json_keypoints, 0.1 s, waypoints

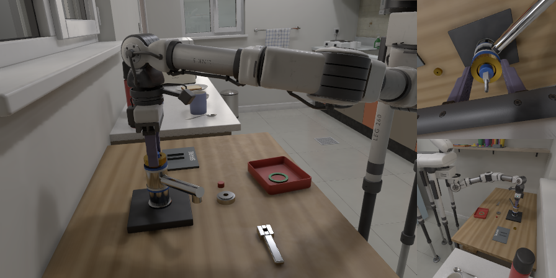R 845 -180 139, 0 0 -100, 39 92 0, 48. Base. Camera 1010 450 413, -40 -85 -35, -89 44 -5
{"arm": {"points": [845.0, -179.8, 259.5, 832.0, -210.7, 139.4, 858.5, -148.4, 139.5]}, "base": [0.0, 0.0, 0.000]}

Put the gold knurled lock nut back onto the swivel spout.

{"arm": {"points": [845.3, -179.5, 257.0, 818.8, -191.8, 137.1, 871.4, -167.1, 137.0]}, "base": [-0.1, -0.1, 0.000]}
